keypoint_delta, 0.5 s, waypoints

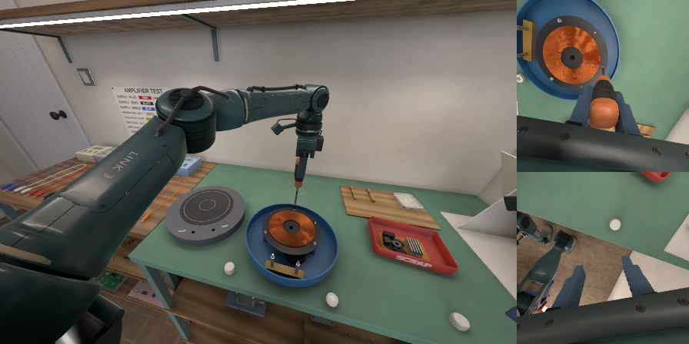R 410 306 116, 0 100 -1, 95 0 32, 54. L 132 270 458, -1 100 0, 22 0 97, 29. Base. Camera 481, 0 51 86, 100 0 0

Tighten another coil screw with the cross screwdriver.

R500500500 L497504499509500458492499542 B500500500
